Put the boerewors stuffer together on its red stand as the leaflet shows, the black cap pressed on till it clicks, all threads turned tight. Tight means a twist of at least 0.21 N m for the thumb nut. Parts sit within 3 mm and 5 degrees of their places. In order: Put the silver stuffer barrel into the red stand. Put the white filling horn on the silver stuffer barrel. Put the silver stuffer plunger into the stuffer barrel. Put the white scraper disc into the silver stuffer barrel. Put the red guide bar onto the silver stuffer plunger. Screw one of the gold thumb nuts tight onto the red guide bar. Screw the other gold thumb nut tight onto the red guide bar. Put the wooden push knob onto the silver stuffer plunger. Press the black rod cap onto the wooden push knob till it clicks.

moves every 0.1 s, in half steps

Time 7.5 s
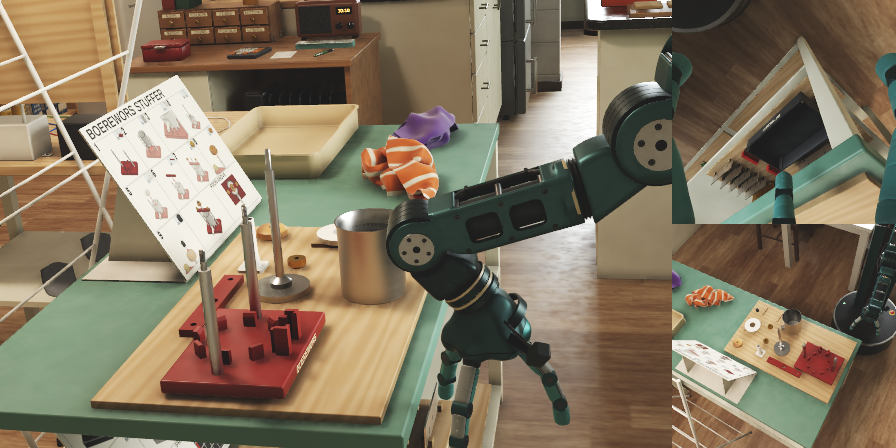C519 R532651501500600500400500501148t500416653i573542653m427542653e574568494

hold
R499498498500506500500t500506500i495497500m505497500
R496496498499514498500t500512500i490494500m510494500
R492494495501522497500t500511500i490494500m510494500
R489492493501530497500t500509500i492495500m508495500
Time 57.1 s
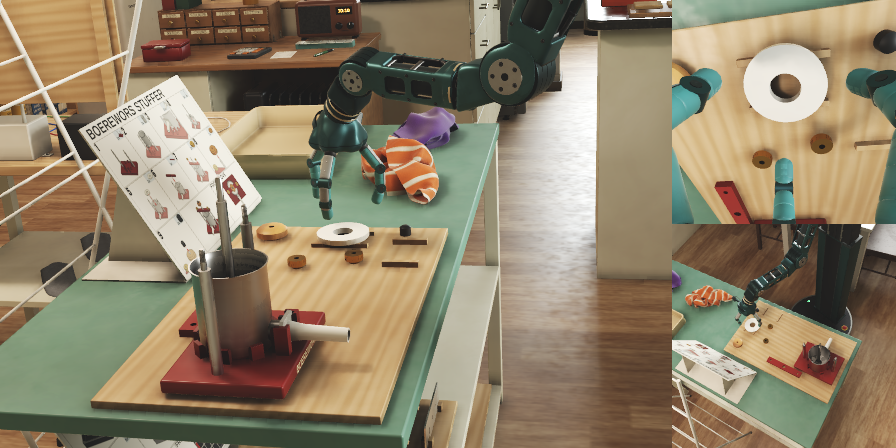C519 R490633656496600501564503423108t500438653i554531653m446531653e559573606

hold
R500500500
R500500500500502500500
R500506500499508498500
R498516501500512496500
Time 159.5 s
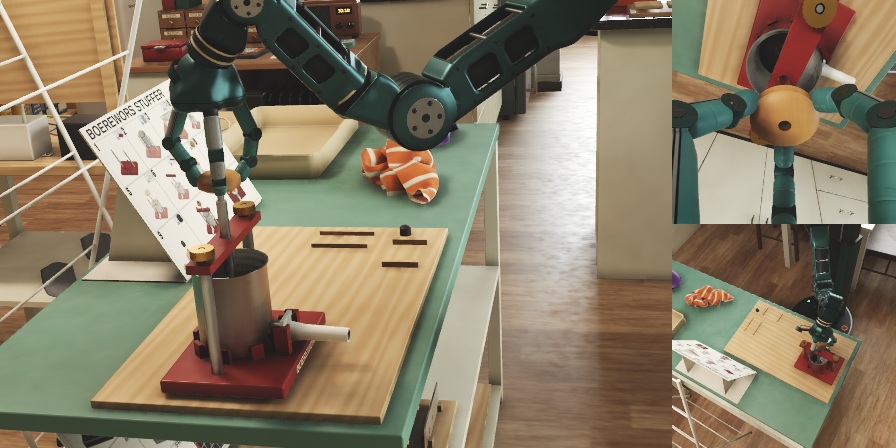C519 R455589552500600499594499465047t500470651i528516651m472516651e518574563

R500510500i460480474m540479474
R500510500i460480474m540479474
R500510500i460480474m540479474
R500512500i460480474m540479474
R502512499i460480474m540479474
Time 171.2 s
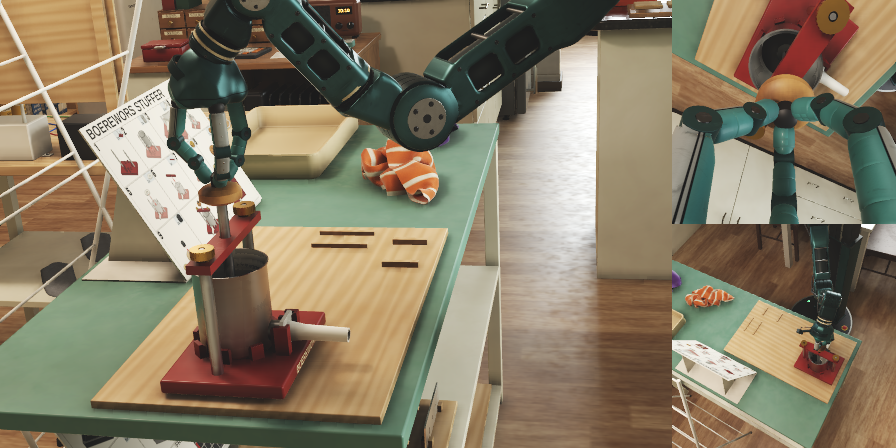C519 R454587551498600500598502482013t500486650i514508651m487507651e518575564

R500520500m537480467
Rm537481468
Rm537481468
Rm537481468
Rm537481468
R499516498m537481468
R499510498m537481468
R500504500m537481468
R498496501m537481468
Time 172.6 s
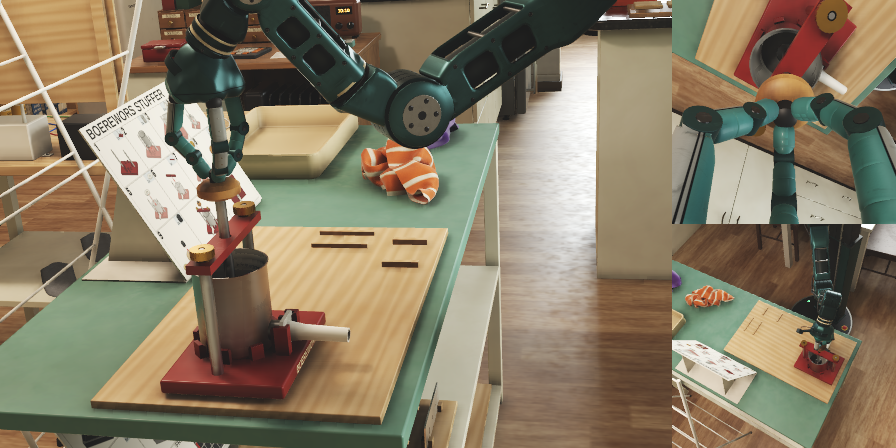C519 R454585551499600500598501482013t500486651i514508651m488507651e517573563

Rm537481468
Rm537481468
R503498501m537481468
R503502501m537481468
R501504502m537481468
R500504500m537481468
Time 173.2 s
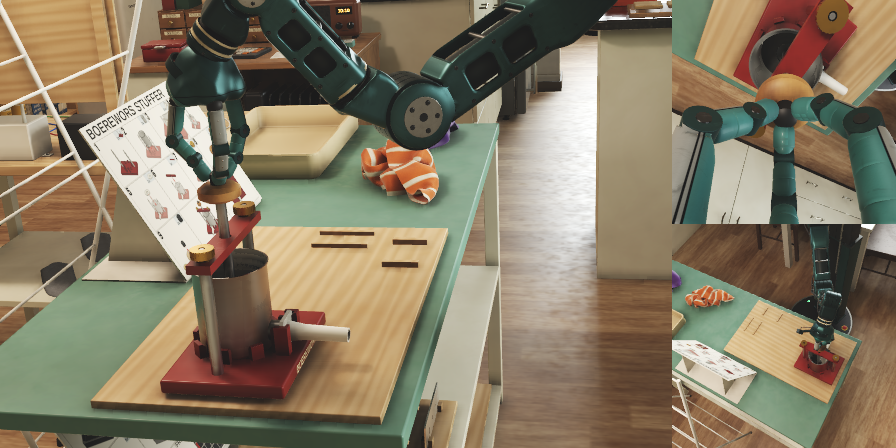C519 R454586551499600500598501482013t500486651i514508651m488507651e518574563

R502502499t500514493i479488487m521489487
R503500501t500499500i499500500m501500500
Ri501500500m499500500
Rt500499500i501501500m499501500
Rt500499499i501500499m499500499
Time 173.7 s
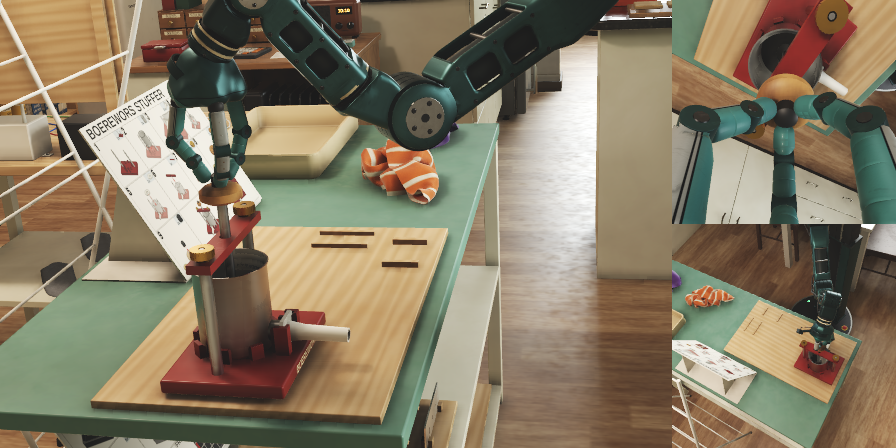C519 R454587551499600500598501482018t500484651i516509652m485509652e518574563

Rt500498499i501501499m499501499
Rt500490501i507504500m491505500
Ri509505500m490506500
R500494500t500492502i507504501m492504501
R500482500t500496501
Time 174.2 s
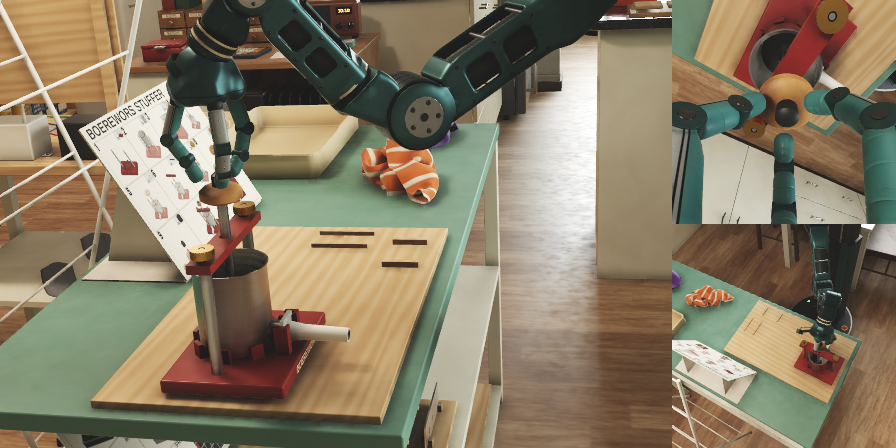C519 R454586551499600500598501482037t500474652i524514652m476514652e518574563

R500460500
R500434500
R502420499
R502416499
R500428500
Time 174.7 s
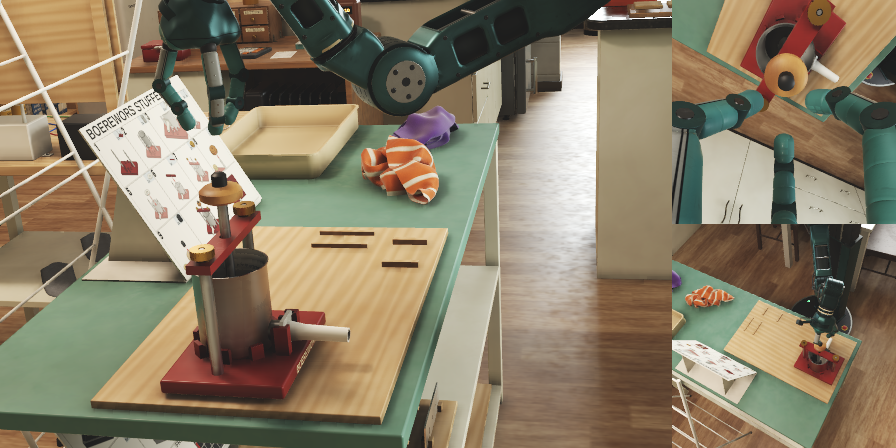C519 R454567551499600500598501482040t500472653i525514652m476514652e512562562

R500450500
R501474502
hold
R498498501
hold
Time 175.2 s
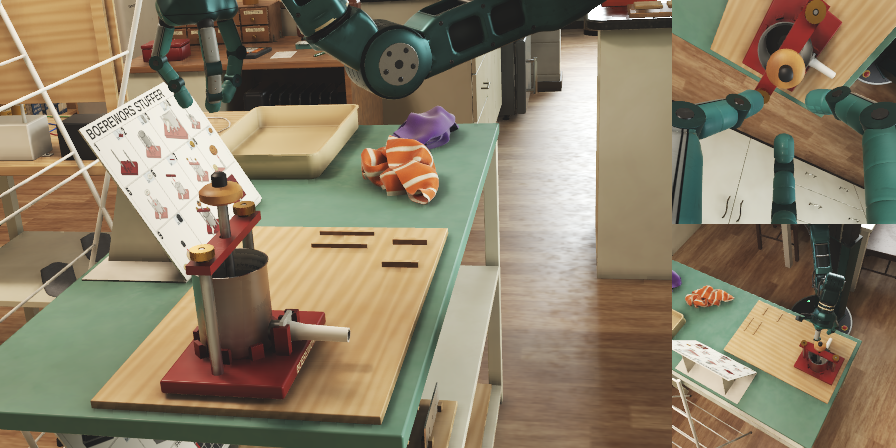C519 R454562551499600500598501482040t500472653i525514652m476514652e510556561

hold
hold
hold
hold
hold
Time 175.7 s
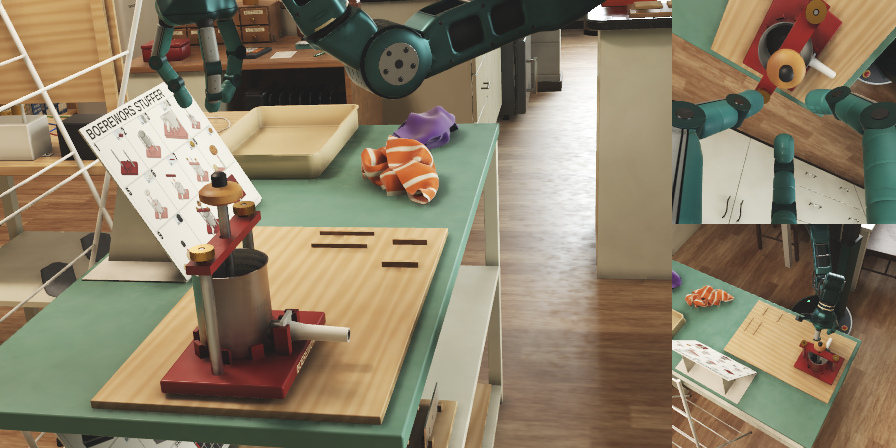C519 R454562551499600500598501482040t500472653i525514652m476514652e510556561

hold
hold
hold
hold
hold
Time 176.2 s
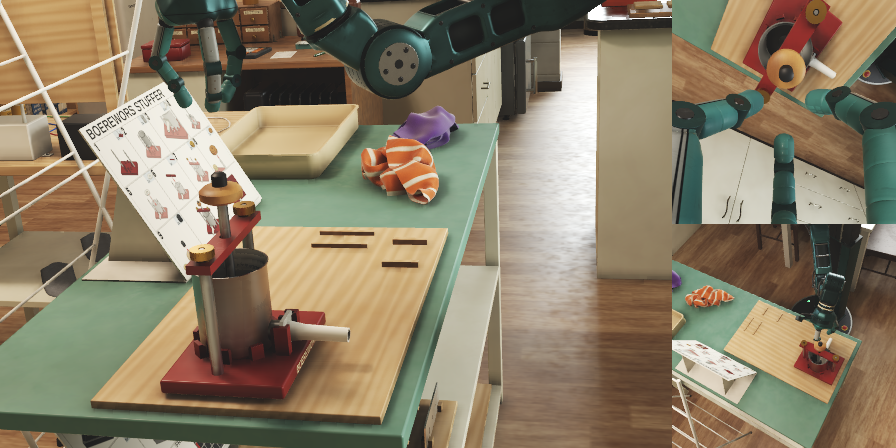C519 R454562551499600500598501482040t500472653i525514652m476514652e510556561

done
